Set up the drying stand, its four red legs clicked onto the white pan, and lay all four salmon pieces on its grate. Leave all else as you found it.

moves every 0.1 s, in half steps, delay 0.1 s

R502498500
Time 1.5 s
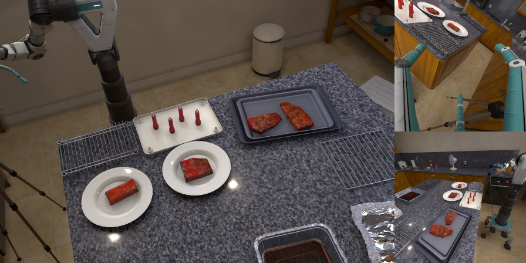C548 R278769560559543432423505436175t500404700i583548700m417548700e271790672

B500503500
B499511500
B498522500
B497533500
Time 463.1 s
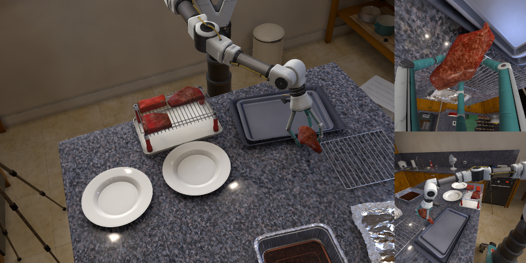C548 R589804501526589462595482524058t500455700i526517699m475517700e494726575

R482484497505518490500
R480486497506518492500
R480488497506518492500m500497500
R480488497506518492500
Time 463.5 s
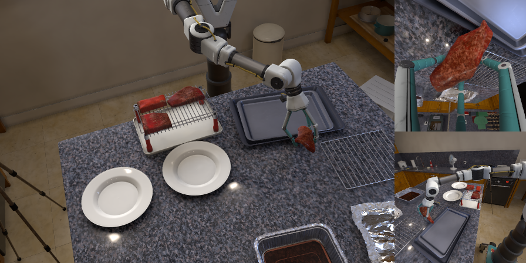C548 R585802500528588462596475511058t500455700i527517699m476517699e488725572

R482488499506516494500
R488490501504512496500
R494494502
hold
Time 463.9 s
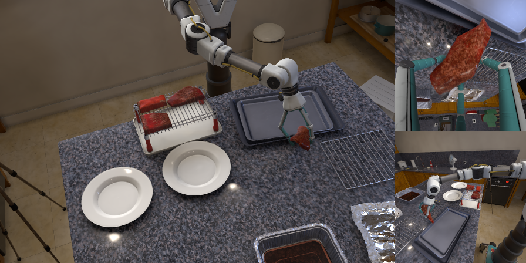C548 R583801500528588462596471503058t500455700i527516699m476517700e486724572

R500496504
hold
R500498502
R500510498
R502524494502498502500
R504534492504498504500
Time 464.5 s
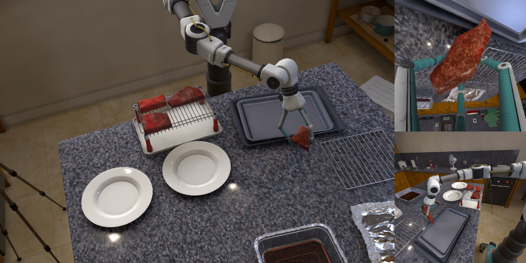C548 R583802499528588462596471503058t500455700i527516699m475517700e486726572

R506538492504498508500
R506538496503498510500
R508540500503498512500
R508538502503498514500
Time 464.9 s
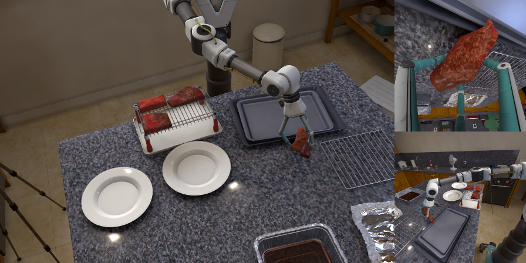C548 R583809498524590465597475503056t500457699i525516699m475517700e495729576

R508534504505498514500
R506522506503498510500
hold
hold
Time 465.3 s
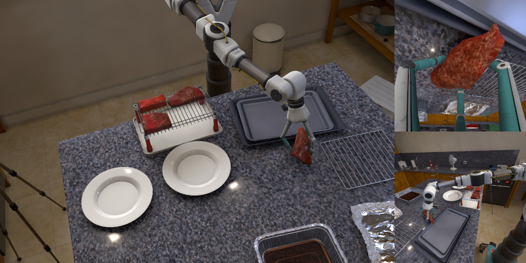C548 R584815498518593467598482504055t500457699i525515699m475517700e506731582

hold
hold
R502498506t500502500
R502498506500502498500t500494501i509505502m492503501
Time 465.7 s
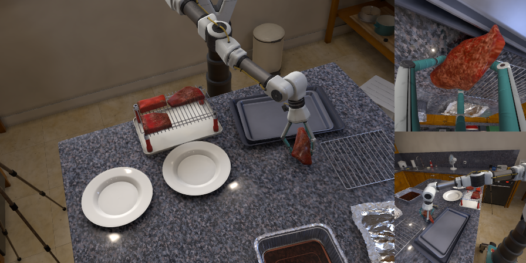C548 R584815498518593467598482504055t500458699i525515699m475517700e506731582

R502496506t500480501i526515502m475513501
R502494504500500496500t500472500i536521500m465518500
R500494504t500477499i529517498m469516498
R500492504498500496500i516509498
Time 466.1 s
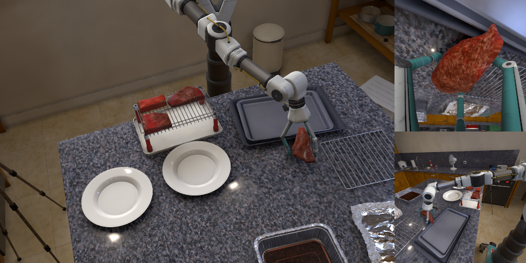C548 R585815498519592467598481504115t500433700i554532701m446532701e505731581

R502492506i507504499m494503499
R502492506498500496500i502501500m499500500
Rm501499500
R502494506
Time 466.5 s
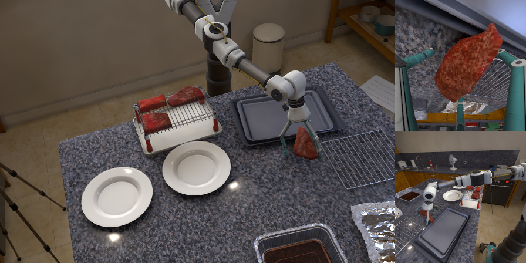C548 R585814498521592466598479504136t500426699i565538699m435538699e502731579

R504492504500500496500
R504492506
R502492504498500496500
R502494504
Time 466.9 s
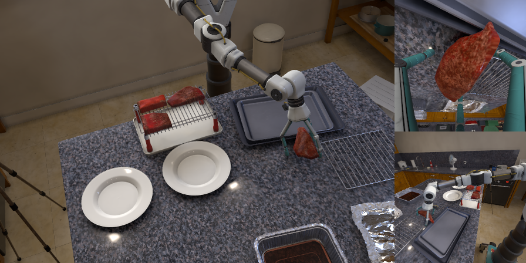C548 R586813498523591466597477504135t500426699i565538699m436537699e500731579

R502494504498500496500
R504494506
R502494506500498496500
R502494504
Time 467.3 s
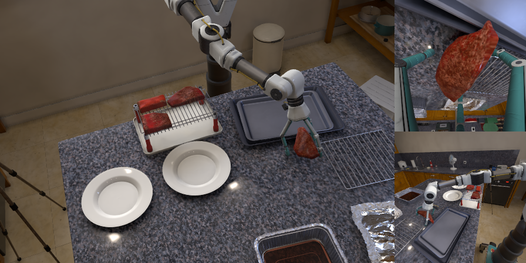C548 R586812498524590465597476505135t500426699i565538699m436537699e499731578

hold
R500496504
hold
hold
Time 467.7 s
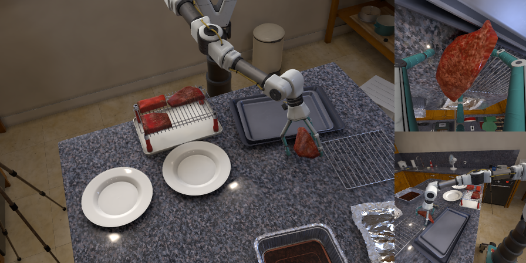C548 R587812498526590465597474505135t500426699i565538699m436537699e498731577

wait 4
R500496504
hold
hold
R502496502498500500500t500495500i504502500m495503500
R504494500t500489500i509505500m490505500
R504492500498500498500t500485500i513507500m486508500
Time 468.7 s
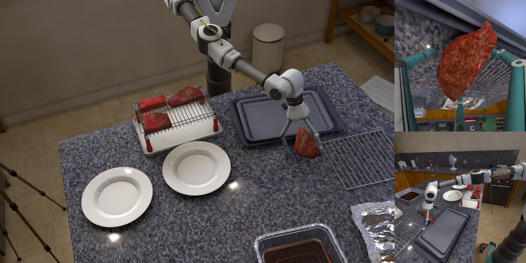C548 R587812498526590465597475506141t500423699i567539700m433539699e498731577

R504490500t500487500i511506500m489506500
R504490498
R504492498498500500500m498501500
R506492500
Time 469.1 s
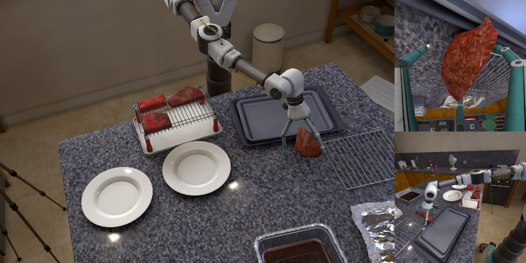C548 R587810497527590465596474506171t500408699i579546700m420546699e498730577

R504492500498500498500
hold
hold
hold
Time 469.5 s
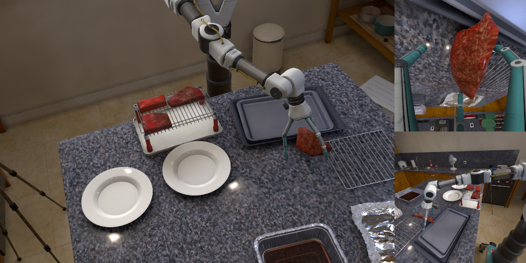C548 R588809496527589464596473506172t500407699i580546700m420546699e499730577

hold
hold
hold
hold
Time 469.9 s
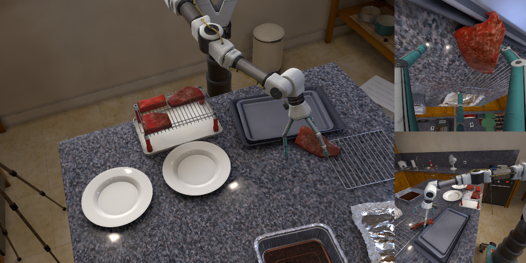C548 R588810497527589464596473506173t500407699i581546699m420546699e499730577

Ri498499501
Ri497499501
R498498502
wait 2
Ri497499501
R500496504
R504492506
R511484511498500498500i497499501
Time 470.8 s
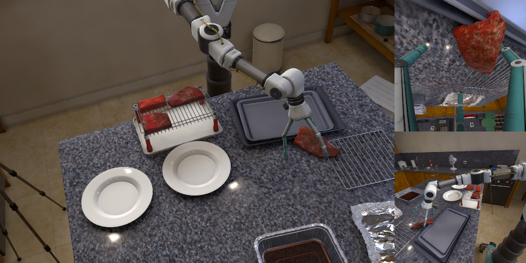C548 R588810496527589464596473506172t500407699i580547699m420546699e499730577

R517476515498500494500
R521474519498500492500
R521470519498500492500
R521464521498498494500i500500499
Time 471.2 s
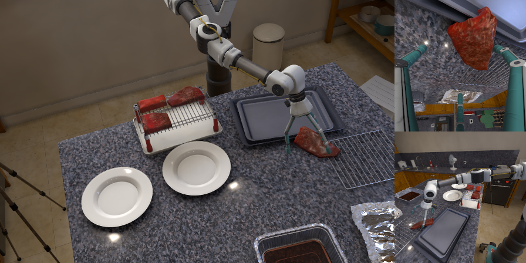C548 R591806498530588462595470506171t500407699i578546700m420546699e497729576

R517452521i502500499
R511438521
R506430528500498500500t500506500i496497500m505497500
R500428536500494504500t500511500i490495500m510494500
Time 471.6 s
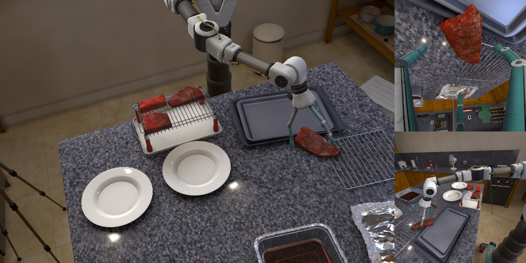C548 R594798501532587462595468507171t500408699i579546699m420546699e494725575

R493442546499486512500t500512500i489494500m510494500
R485464557499476520500t500512500i490494500m510494500
R480484565499470524500t500512500i490494500m510494500e484472493
R476496567499466526500t500512500i490494500m510494500
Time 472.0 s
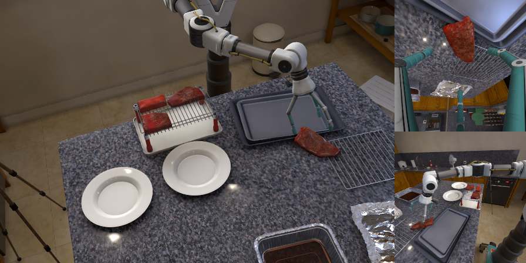C548 R592789511528589465595477519135t500426700i564537700m435537699e489717572

R474500570500466528500t500512500i490494500m510494500
R474502572500464528500t500512500i489494500m511494500
R476502571500464528500t500512500i489494500m511494500
R476500569498464528500t500512500i489494500m511494500
